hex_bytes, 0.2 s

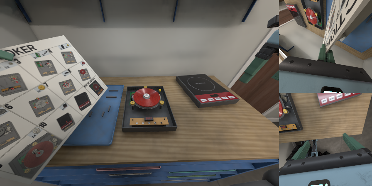R 380 149 250, 0 100 0, 99 0 13, 110. L -370 91 260, 52 69 51, -85 49 20, 3. Base. Camera 1304, 0 65 76, 100 0 0

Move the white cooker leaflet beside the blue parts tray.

8008008008008008000008469088D6800800800FFA800800800
